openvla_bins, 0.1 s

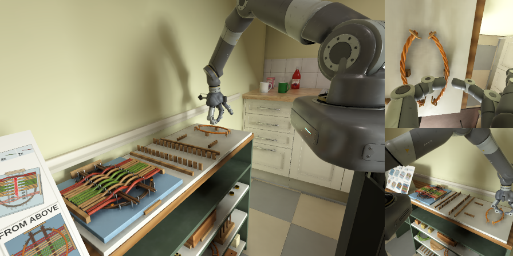R 137 -33 1146, 12 91 41, 57 -40 72, 11, tips 0 -18 158, 30 124 157, 0 16 160, -30 124 157. Base. Camera 390, -4 -95 -31

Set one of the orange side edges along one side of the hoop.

128 128 128 128 128 128 18 128 128 128 128 128 128 128 128 128 128 128 128 128 128 128
